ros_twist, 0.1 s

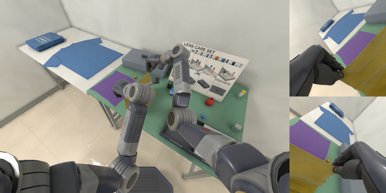R 680 -30 1041, 17 20 -97, 60 76 26, 0, tips 14 44 125, 22 52 126, 4 52 127, -12 49 121, -28 50 109. L 486 103 1044, 21 17 -96, -75 -60 -27, 0, tips 15 -39 125, 22 -52 126, 4 -49 126, -12 -49 121, -27 -49 110. Base. Head 0 52. Camera 110 0 1498, 62 0 -79, 0 -100 0

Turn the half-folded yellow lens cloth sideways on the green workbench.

right_twist: {linear: {x: 0.030, y: 0.047, z: -0.047}, angular: {x: -0.04, y: 0.08, z: 0.00}}
right_gripper: {position: 0.000}
right_thumb: {thumb_x: 0.000, thumb_y: 0.000, thumb_z: 0.000}
right_index: {index_x: 0.000, index_y: 0.000, index_z: 0.000}
right_middle: {middle_x: 0.000, middle_y: 0.000, middle_z: 0.000}
right_ring: {ring_x: 0.000, ring_y: 0.000, ring_z: 0.000}
right_little: {little_x: 0.000, little_y: 0.000, little_z: 0.000}
left_twist: {linear: {x: 0.034, y: 0.046, z: -0.054}, angular: {x: 0.00, y: 0.00, z: 0.00}}
left_gripper: {position: 0.000}
left_thumb: {thumb_x: 0.000, thumb_y: 0.000, thumb_z: 0.000}
left_index: {index_x: 0.000, index_y: 0.000, index_z: 0.000}
left_middle: {middle_x: 0.000, middle_y: 0.000, middle_z: 0.000}
left_ring: {ring_x: 0.000, ring_y: 0.000, ring_z: 0.000}
left_little: {little_x: 0.000, little_y: 0.000, little_z: 0.000}
cmd_vel: {linear: {x: 0.000, y: 0.000}, angular: {z: 0.00}}
head: {pan: 0.00, tilt: 0.00}
